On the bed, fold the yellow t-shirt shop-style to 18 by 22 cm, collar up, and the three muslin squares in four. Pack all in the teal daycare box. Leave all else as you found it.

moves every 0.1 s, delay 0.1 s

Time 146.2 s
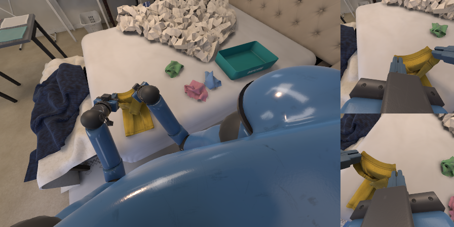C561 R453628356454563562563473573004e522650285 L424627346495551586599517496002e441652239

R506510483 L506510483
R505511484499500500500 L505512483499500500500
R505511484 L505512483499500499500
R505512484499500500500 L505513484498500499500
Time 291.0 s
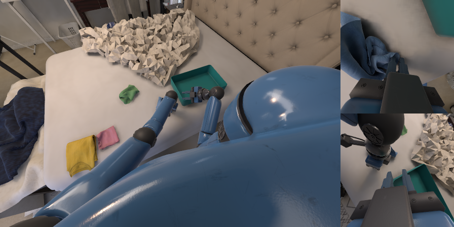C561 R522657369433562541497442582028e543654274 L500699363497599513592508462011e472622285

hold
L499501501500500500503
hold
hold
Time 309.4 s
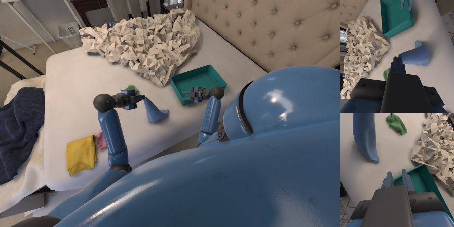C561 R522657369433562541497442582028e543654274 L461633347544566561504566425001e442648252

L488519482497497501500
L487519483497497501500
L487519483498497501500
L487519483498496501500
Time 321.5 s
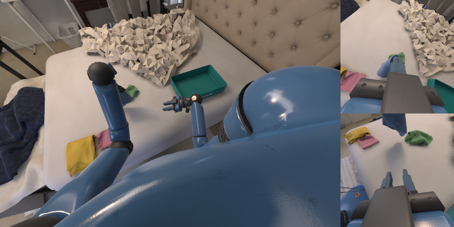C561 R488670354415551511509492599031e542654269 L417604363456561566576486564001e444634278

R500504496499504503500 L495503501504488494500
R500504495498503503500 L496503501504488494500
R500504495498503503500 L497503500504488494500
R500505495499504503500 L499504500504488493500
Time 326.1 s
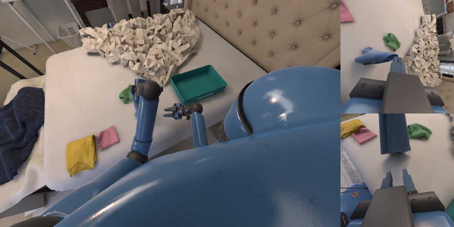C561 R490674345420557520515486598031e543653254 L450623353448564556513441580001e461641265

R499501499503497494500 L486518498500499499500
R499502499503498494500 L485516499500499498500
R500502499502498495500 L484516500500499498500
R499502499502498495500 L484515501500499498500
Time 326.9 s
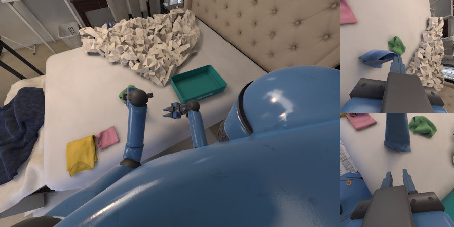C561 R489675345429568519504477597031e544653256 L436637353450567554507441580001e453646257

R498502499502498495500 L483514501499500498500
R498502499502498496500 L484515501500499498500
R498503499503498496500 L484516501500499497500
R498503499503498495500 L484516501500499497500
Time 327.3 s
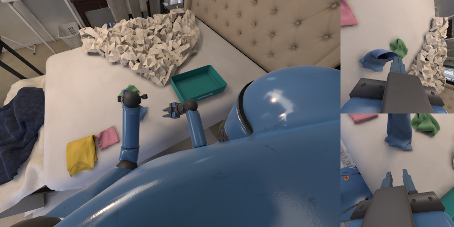C561 R489675344434572519499474596031e544653257 L429643354452570553504441581001e449647255

R498503499502498495500 L484515501500499497500
R498503499502498496500 L485515501500499497500
R497503499502498496500 L485515501500499497500
R497503498502498495500 L484516501500499497500
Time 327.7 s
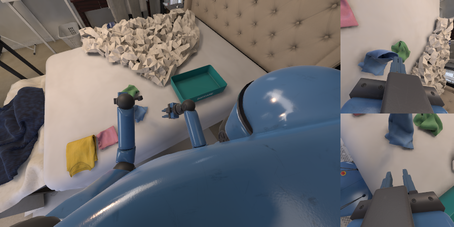C561 R488676344438576520494470595031e545653257 L422650354454572552500441581001e446648253

R497503498502498495500 L484516501500499497500
R497503498502498496500 L484516501500499497500
R497503499502498496500 L484515501501499496500
R496504498502498496500 L484515500501499496500
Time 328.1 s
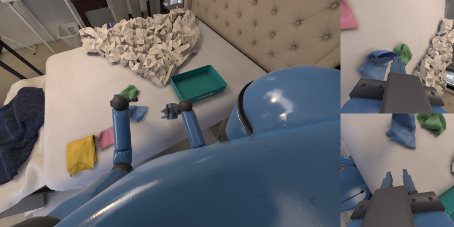C561 R486677343443580521489468594031e546653258 L415656355457574551496442581001e444648252

R496504498502498496500 L484515500500499496500
R496504497502498496500 L485515501500499496500
R495504497502498496500 L484515501500498496500
R494504497502498496500 L484515500500498496500
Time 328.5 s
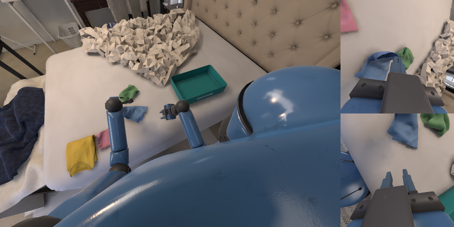C561 R485678342448582522484466593031e546653259 L408663355461577551491441581001e441648251

R494504497502498496500 L484515500501498496500
R495504497502498496500 L485514500501499496500
R495504497502499497500 L487512500500499496500
R496503498501499498500 L491508500500499497500
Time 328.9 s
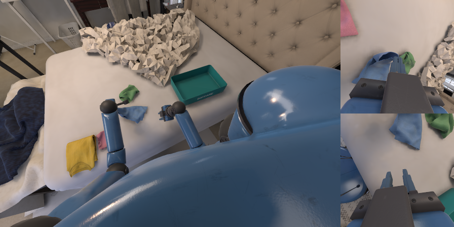C561 R482679341452585523479464591031e547653260 L400669355465579551485442580001e438648251

R498503499500499498500 L495505500500499498500
L498504500
L499502500
hold
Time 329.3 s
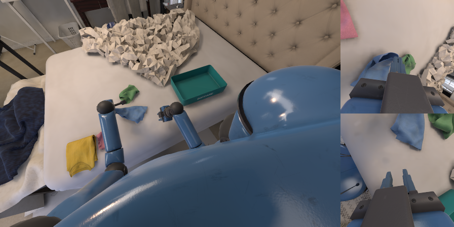C561 R481680340454586523477464590031e547653261 L398671355467580550482443580001e437648252

hold
R497501500500500499500
R493501500500499498500
R487503501499497496500
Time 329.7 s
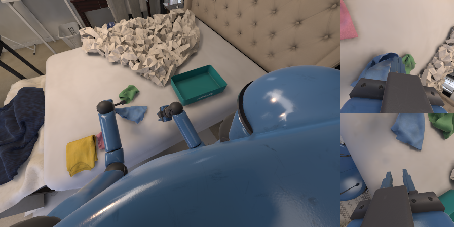C561 R480680340455586523477464590031e546653261 L398671355467580550482442580001e437648252

R482504501498497494500
R479505501498496493500
R478506501498496492500
R477507501498496492500
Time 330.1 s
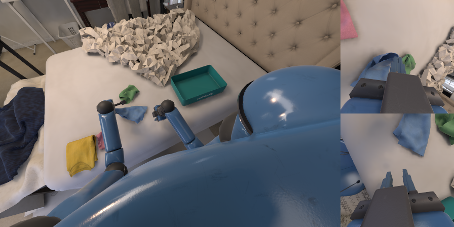C561 R472682341462591518469469590031e542654269 L398671355467580550482443580001e437648252

R477507501498496493500
R478508502498496493500
R478508502498496493497
R478508502498496494500
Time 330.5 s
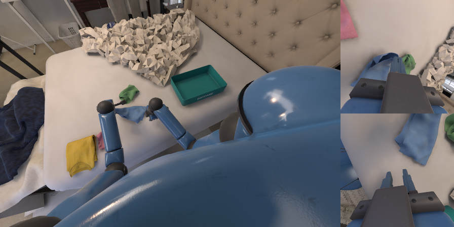C561 R462685342472595513460476589031e533653278 L398671355467580550482443580001e437648252

R478509502499496494500
R477510502499496493500
R476510502498496493500
R476511502498496494500
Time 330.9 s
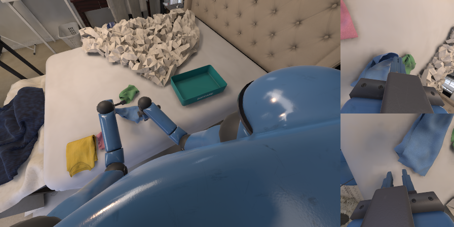C561 R452689343481598510453483586028e523650285 L398671355467580550482443580001e437648252

R479513502499497495500
R487514502
R495514501500499499500
R499513500
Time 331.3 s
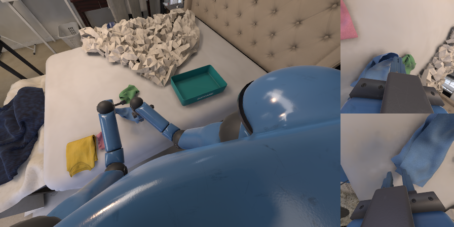C561 R445694344487599507449487585028e515647290 L398671355467580550482443580001e437648251

R500509500
R500505500
hold
hold
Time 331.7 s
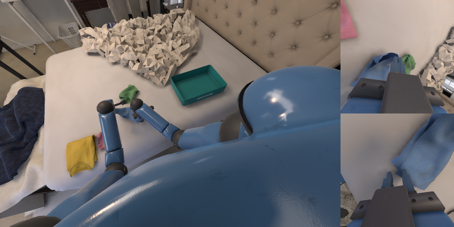C561 R444697344488599507448487585028e514647290 L398671355467580550482443580001e437648252

R501504501
R502507502
R502508502
R501508502
hold
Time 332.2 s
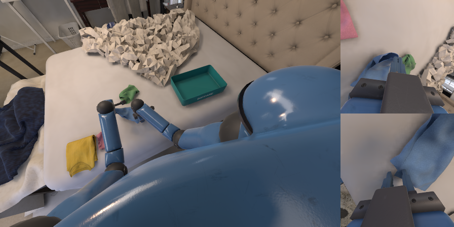C561 R445699344487599507448487585028e515647290 L398671355467580550482443580001e437648252

R500502500
hold
hold
R500502500
R500503500
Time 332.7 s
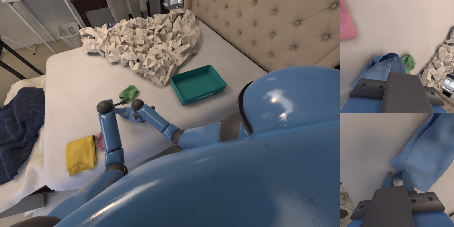C561 R445700345487599507448487585028e515647291 L398671355467580550482443580001e437648252

R500503500
R500503500
R500504500
hold
hold
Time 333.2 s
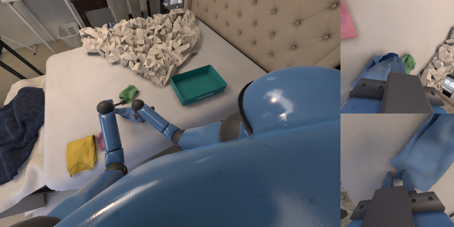C561 R445701345487599507448487585028e515647291 L398671355467580550482442580001e437648252

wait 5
R499504500500500500497
R499504501
R499504501500500500494
R498503502500500501500
R498503502500500501493
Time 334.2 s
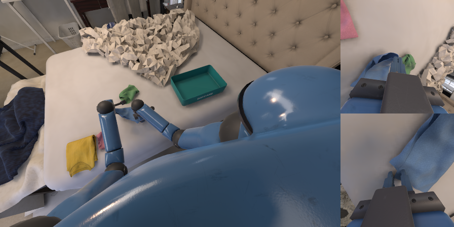C561 R445701345488599507448488585023e514647291 L398671355467580550482442580001e437648252

R498503503
R498502502500500500497
R498502503
R498502502500500501497
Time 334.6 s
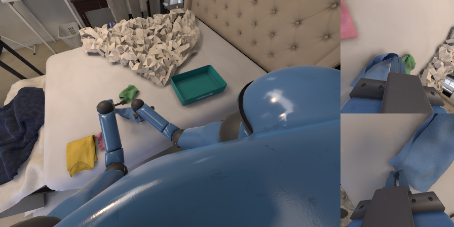C561 R444701345488599507448488585013e514646292 L398671355467580550482442580001e437648252

R499503502
R499503502500500500497
hold
R499502502500500500497
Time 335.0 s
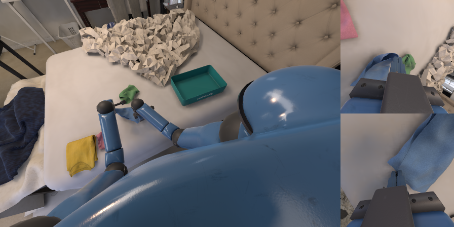C561 R444701346487599507448488585005e513646292 L398671355467580550482442580001e437648252

R499503502
R499503501
R499503501
hold
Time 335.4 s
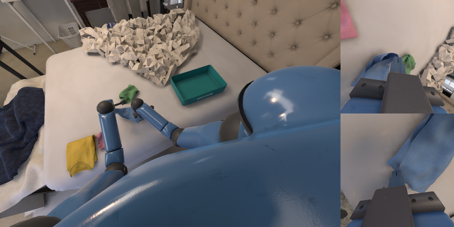C561 R444701347487599507448488585001e513646293 L398671355467580550482442580001e437648252

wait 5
R500504501
hold
hold
R500500501501501501500 L499500500501500499500
R501495500501501503500 L499499499501500498500
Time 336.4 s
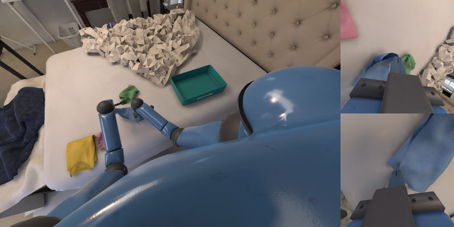C561 R443701347487599507448487585001e513646293 L398671355467580550482442580001e437648252

R503488499502502505500 L499497496502500497500
R505481499503503507500 L499494493503500496500
R506477499504503509500 L499491491503500495500
R507475500504503510500 L500490491503500495500
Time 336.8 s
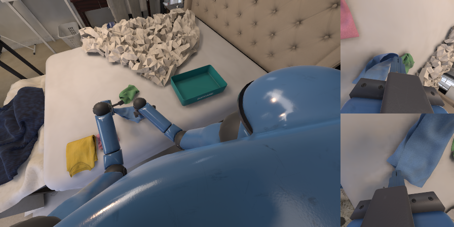C561 R445694346479597511453480586001e517648289 L397669353471580553479441578001e437649250

R507475500504503509500 L500490491503500494500
R506475499504503509500 L500489491503500494500
R507475499504503509500 L500488490503499495500
R508475500504503508500 L502487490504499495500
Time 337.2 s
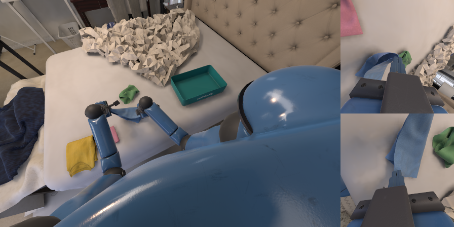C561 R448682346466592519461468586001e525651284 L397664349478579557474439575001e436649247

R509475500503503508500 L503486489504500494500
R509476500503503508500 L503485488503500494500
R510476501503502507500 L504484488503500494500
R510476500503502507500 L505483488503500494500
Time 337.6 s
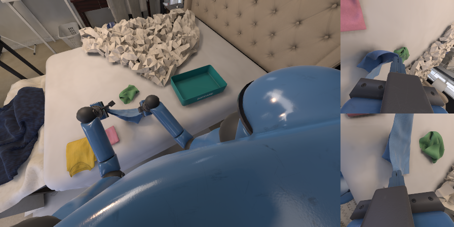C561 R452671346456586525469459586001e530652280 L398657344484578561468438571001e436650244

R511476500503503507500 L506482487503500494500
R511476500503503507500 L507482486503500495500
R510476500503502507500 L508481486504500495500
R510476500503502506500 L508481485504499495500
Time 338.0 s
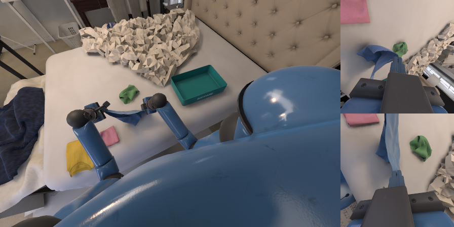C561 R457659346448580531477452585001e534653277 L401648338491576565463437568001e435651241

R509476500503502506500 L507482485503499495500
R508476499503502506500 L507482485503500495500
R507475498503502506500 L507483485503500495500
R506475498502502506500 L508483485503500495500
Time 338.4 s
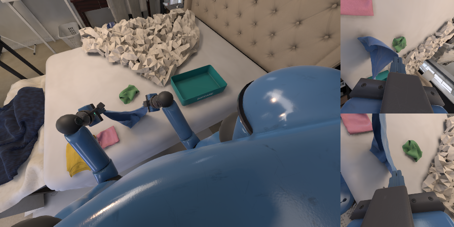C561 R461648346442573536484447583001e536653275 L404639331496573569457437565001e436651239

R506475497502502506500 L508483485503500496500
R506475497503502506500 L508484484502500496500
R505474498503502505500 L508484484502500496500
R504474498502502505500 L509484484503500497500
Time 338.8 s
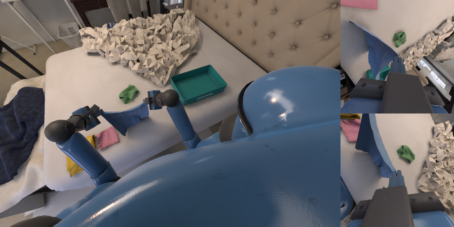C561 R463636345437566540491442581001e537653275 L408632324500570571453437562001e435652237

R504477497502502505500 L508486484503500497500
R504480497502501504500 L507488486502500498500
R502486499501501503500 L505492491501500498500
R500492501 L503496495
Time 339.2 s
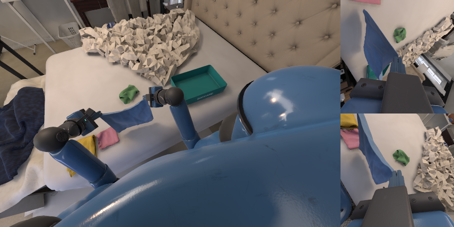C561 R465626344434561543497440580001e536653277 L411625318503567574451436559001e436652236

R499497501500500501500
hold
R500502500 L500501500
hold
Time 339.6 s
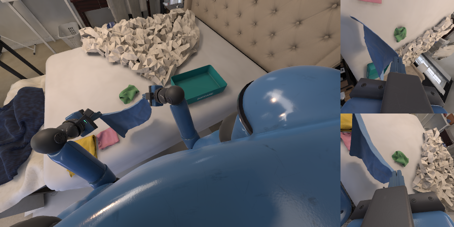C561 R465625344433560544498440580001e535653278 L412624317503567574450437560001e435652236

hold
hold
hold
hold
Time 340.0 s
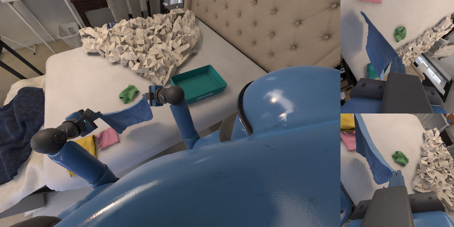C561 R465625344433560544498440580001e535653278 L412624317503567574450437560001e435652236

hold
hold
hold
hold
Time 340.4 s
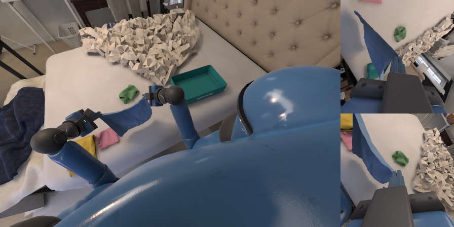C561 R465625344433560544498440580001e535653278 L412624317503567574450437560001e435652236

hold
hold
hold
hold
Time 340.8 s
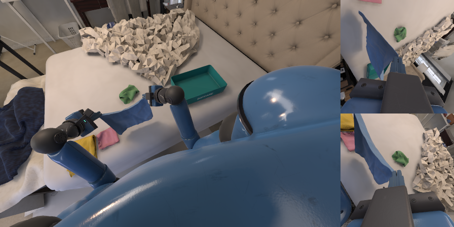C561 R465625344433560544498440580001e535653278 L412624317503567574450437560001e435652236

hold
hold
hold
hold
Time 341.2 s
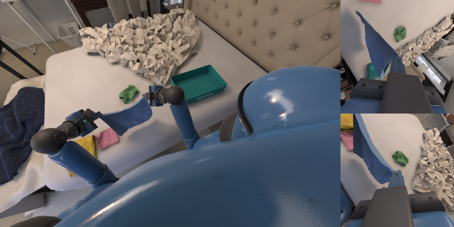C561 R465625344433560544498440580001e535653278 L412624317503567574450437560001e435652236

hold
hold
hold
hold
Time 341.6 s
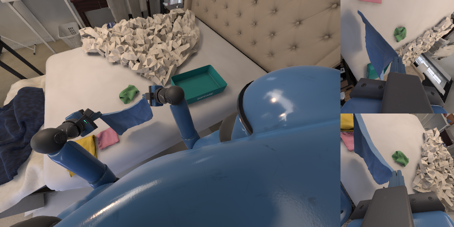C561 R465625344433560544498440580001e535653278 L412624317503567574450437560001e435652236

hold
hold
hold
hold
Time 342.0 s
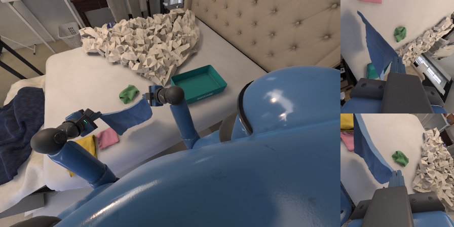C561 R465625344433560544498440580001e535653278 L412624317503567574450437560001e435652236

hold
hold
hold
hold
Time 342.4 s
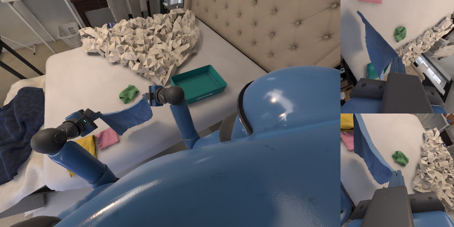C561 R465625344433560544498440580001e535653278 L412624317503567574450437560001e435652236

hold
hold
L501504499
L501507497500500499500
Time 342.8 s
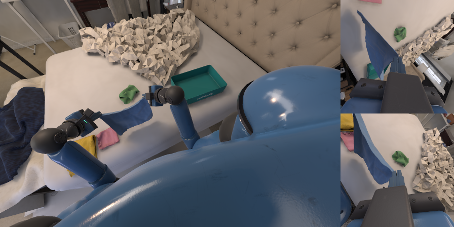C561 R465625344433560544498440580001e535653278 L412624317503567574450437560001e435652236

hold
L500503499
hold
hold
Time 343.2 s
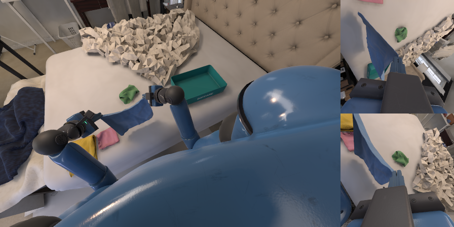C561 R465625344433560544498440580001e535653278 L412626316504567574450437560001e436652234

hold
hold
hold
hold
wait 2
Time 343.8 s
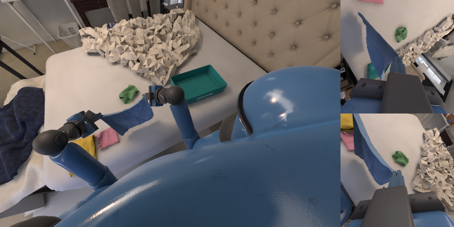C561 R465625344433560544498440580001e535653278 L412626316504567574450437560001e436652234

hold
hold
R501504501 L500503500
R501508502 L500506500499500500500
R500514503499500499500 L499511501498500500500
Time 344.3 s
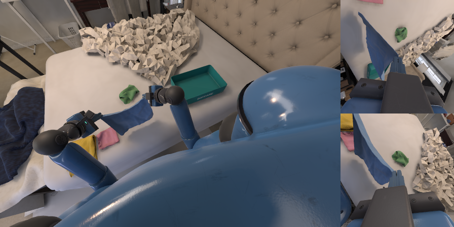C561 R465625344433560544498440580001e535653278 L412626316504567574450437560001e437652233

R500518504497500498500 L497515504498500499500
R499521506497500498500 L495519506497500499500
R497522508497500499500 L494521508497500499500
R496522511497500499500 L494521511497500498500
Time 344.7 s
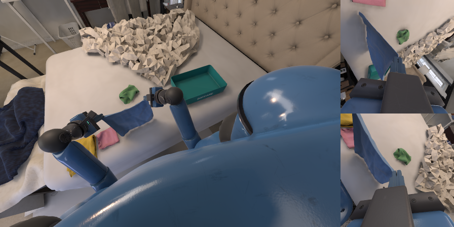C561 R465632346435563542496442582001e537653276 L410632318505570571449440562001e438653232

R494520513497501499500 L494520512497500498500
R492518514498501499500 L493518514498500499500
R492517515499500499500 L492517515498500500500
R492516516499500499500 L492516516
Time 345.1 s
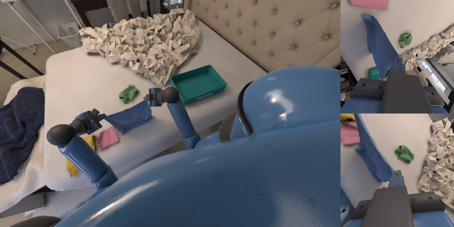C561 R462641351436566539496446584001e536653277 L408641323507573568448444564001e437653233

R492515517499500499500 L491515517499500499500
R492515517498500499500 L491515517499500499500
R491516517 L491516516499500499500
R491516517498500499500 L492516516498500499500
